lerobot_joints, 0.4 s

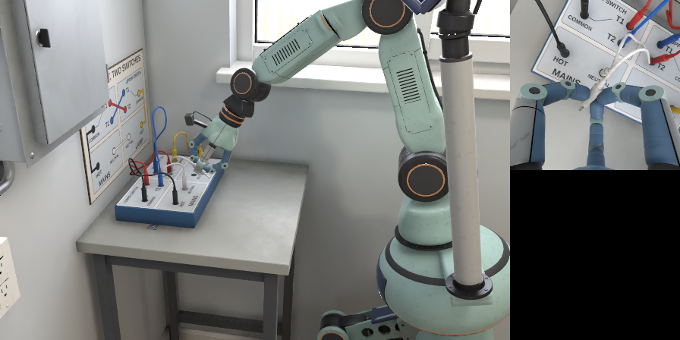R joints 5 1 116 28 23 64, 503 2 900, 49 13 -86, 1 -99 -14, 7, tips 0 -15 132, 8 7 131, -6 6 132. Torso joints 108. Base. Camera 167 1156 1465, 15 -89 -43, -99 -17 1
{"j1.pos": 4.8, "j2.pos": 1.0, "j3.pos": 116.5, "j4.pos": 27.8, "j5.pos": 23.4, "j6.pos": 64.1, "grip.pos": 5, "thumb_x.pos": 0.0, "thumb_y.pos": -15.3, "thumb_z.pos": 132.0, "index_x.pos": 8.0, "index_y.pos": 6.9, "index_z.pos": 130.5, "middle_x.pos": -6.2, "middle_y.pos": 6.3, "middle_z.pos": 131.7, "t1.pos": 108.4, "forward.pos": 0.0, "left.pos": 0.0, "turn_left.pos": 0.0}

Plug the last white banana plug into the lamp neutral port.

{"j1.pos": 10.9, "j2.pos": 3.7, "j3.pos": 114.2, "j4.pos": 50.3, "j5.pos": 24.8, "j6.pos": 26.7, "grip.pos": 0, "thumb_x.pos": 0.0, "thumb_y.pos": -6.2, "thumb_z.pos": 126.9, "index_x.pos": 7.0, "index_y.pos": -1.1, "index_z.pos": 126.5, "middle_x.pos": -3.1, "middle_y.pos": -5.4, "middle_z.pos": 124.7, "t1.pos": 108.4, "forward.pos": 0.0, "left.pos": 0.0, "turn_left.pos": 0.0}
